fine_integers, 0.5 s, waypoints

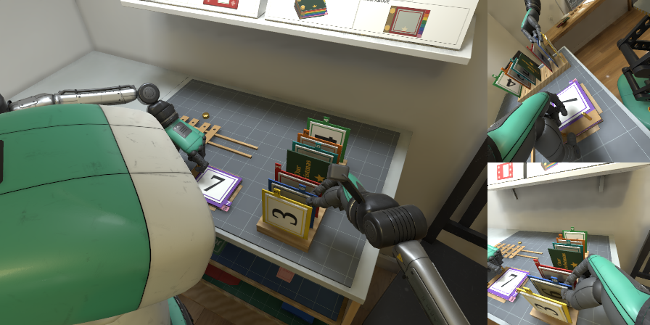R 473 26 143, -29 60 -74, 90 43 0, 0, tips 15 39 124, 17 54 126, 6 44 69, -10 40 62, -21 39 56. L 351 348 46, -3 -2 -100, -42 91 0, 21, tips 17 -22 107, 17 -72 108, 6 -44 69, -10 -41 61, -22 -40 54. Base. Camera 142 -237 667, 38 59 -71, 81 -59 -6
47312,2638,14273,-13229,-20918,-5068,0,1543,3891,12403,1652,5383,12565,629,4404,6940,-964,4012,6160,-2056,3929,5568,35079,34846,4615,6756,-30307,123,2059,1655,-2222,10703,1666,-7157,10827,632,-4405,6851,-986,-4079,6054,-2182,-3959,5389,0,0,0

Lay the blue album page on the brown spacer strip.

47320,2682,16479,-13225,-20921,-5080,0,1646,5144,11970,1855,4124,12049,636,4406,6507,-956,4052,5743,-2052,3933,5222,41708,40664,8660,6815,-30451,71,2051,1651,-2221,10653,1669,-7127,10727,632,-4380,7380,-987,-4066,6403,-2062,-3937,5890,4,-10,-3
